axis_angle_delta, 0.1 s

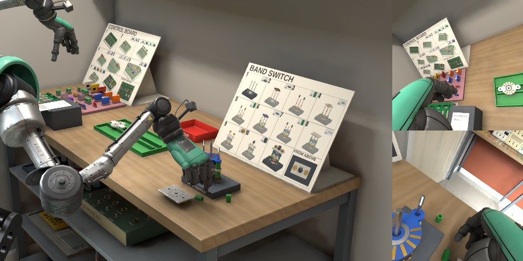R 246 -647 889, 16 -6 -98, -37 -93 0, 19, tips 15 23 124, 15 71 125, 6 44 74, -10 40 66, -21 39 60. L 506 -67 1127, 0 0 -100, -100 0 0, 96, tips 15 12 123, 21 -106 124, 4 -106 125, -13 -107 122, -28 -104 102. Base. Camera -989 -1151 1525, 87 36 -34, 39 -92 1

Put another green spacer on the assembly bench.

right position: 0.1 0.0 -1.8; rotation: 0.78 0.50 0.38 0.1; gripper: 1.9; thumb: 0.0 0.0 0.0; index: 0.0 0.0 0.0; middle: 0.0 0.0 0.0; ring: 0.0 0.0 0.0; little: 0.0 0.0 0.0
left position: 0.0 0.0 0.0
base: 0.0 0.0 0.0
